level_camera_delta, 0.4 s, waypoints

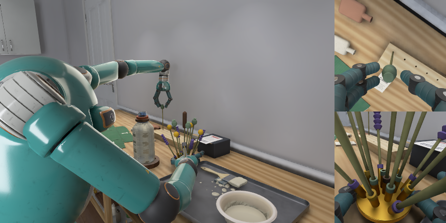R 70 413 963, 6 21 98, 99 -14 -3, 89, tips 0 -56 150, 12 76 146, -12 24 146. L -35 254 1401, -7 100 1, 90 7 -44, 30, tips 0 24 145, 12 -23 146, -12 -23 146. Base. Camera 447, -1 21 98, 100 3 0

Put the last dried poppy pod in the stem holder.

R500500500500500500485t500503501i500500500m500495498 L501504499500500500501t500500500i500500500m500499500
